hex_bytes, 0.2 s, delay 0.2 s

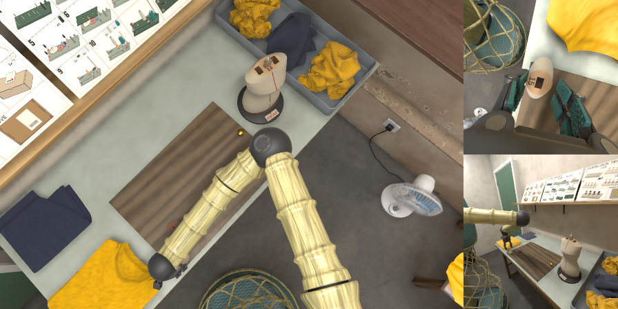R -214 1365 -40, 0 100 1, -72 -1 70, 55. Base. Camera 1452, -1 97 26, 100 1 0

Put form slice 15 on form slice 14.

7F280480280080080082C800800800
